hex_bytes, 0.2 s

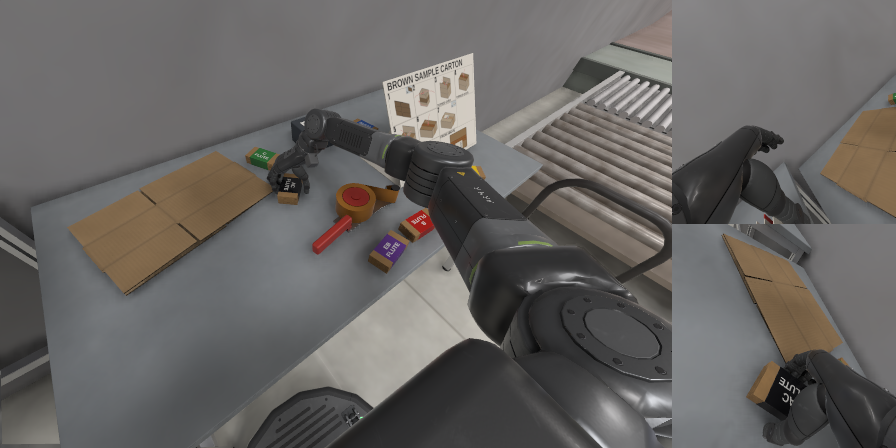R -103 540 569, 7 100 -1, -100 7 6, 71, tips 15 4 124, 21 89 125, 4 89 125, -13 89 122, -28 92 108. L -502 262 171, -18 87 46, 33 50 -80, 96, tips 15 12 123, 21 -106 124, 4 -106 125, -13 -107 122, -28 -104 102. Base. Head -32 46. Camera 559, 4 77 63, 100 -5 0

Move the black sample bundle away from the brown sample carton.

800806801800800800444800800800800800800800800800800800800800800800800800800800800800000800800800800800800800800800800800800800800800800800800800800
